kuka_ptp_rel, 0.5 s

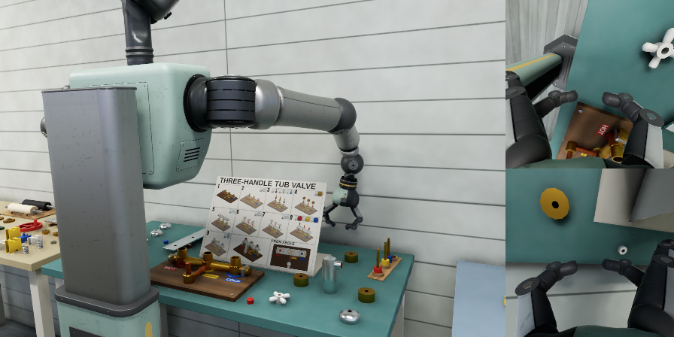R joints 83 30 -110 47 -67 21 7, 647 -321 87, -3 17 -98, -22 96 17, 34, tips 0 -26 129, 23 100 132, 0 25 131, -23 101 131. L joints 73 66 -124 143 -62 -37 -6, 184 265 62, -9 -3 -100, 96 27 -10, 34, tips 0 27 129, 23 -101 131, 0 -24 131, -23 -101 130. Torso joints 823. Base. Camera -732 -697 545, 88 45 -17, 45 -89 -4

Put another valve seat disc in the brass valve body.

R: PTP_REL {A1 -2.26, A2 -5.55, A3 2.25, A4 -1.58, A5 0.78, A6 -2.60, A7 6.11}
R: GRIP(33.4)
L: GRIP(33.7)
